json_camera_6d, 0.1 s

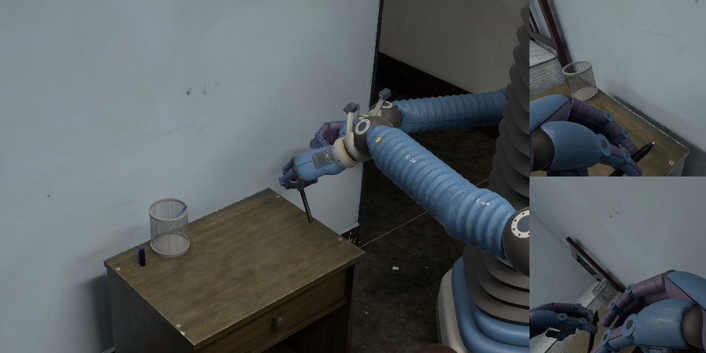R 165 -60 1925, -17 52 -84, -98 -11 13, 24, tips 15 22 144, 24 61 142, 6 61 142, -9 32 70. L 79 8 1841, -21 40 89, 94 -16 30, 7, tips 15 -31 144, 24 -52 142, 6 -54 142, -9 -35 59. Camera 1560, 2 -84 -54
{"right": {"position": [0.165, -0.060, 1.925], "rotation": [0.025, -0.848, -0.530, -0.984, -0.113, 0.134], "gripper": 0.024, "thumb": [0.015, 0.022, 0.144], "index": [0.024, 0.061, 0.142], "middle": [0.006, 0.061, 0.142], "ring": [-0.009, 0.032, 0.070]}, "left": {"position": [0.079, 0.008, 1.841], "rotation": [-0.265, -0.902, 0.341, 0.940, -0.163, 0.300], "gripper": 0.007, "thumb": [0.015, -0.031, 0.144], "index": [0.024, -0.052, 0.142], "middle": [0.006, -0.054, 0.142], "ring": [-0.009, -0.035, 0.059]}}

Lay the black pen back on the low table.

{"right": {"position": [0.165, -0.060, 1.925], "rotation": [0.025, -0.848, -0.530, -0.985, -0.113, 0.134], "gripper": 0.024, "thumb": [0.015, 0.021, 0.144], "index": [0.024, 0.062, 0.143], "middle": [0.006, 0.061, 0.142], "ring": [-0.009, 0.032, 0.070]}, "left": {"position": [0.064, 0.022, 1.838], "rotation": [-0.299, -0.816, 0.494, 0.940, -0.164, 0.299], "gripper": 0.000, "thumb": [0.015, -0.037, 0.144], "index": [0.023, -0.049, 0.141], "middle": [0.006, -0.051, 0.141], "ring": [-0.009, -0.034, 0.060]}}
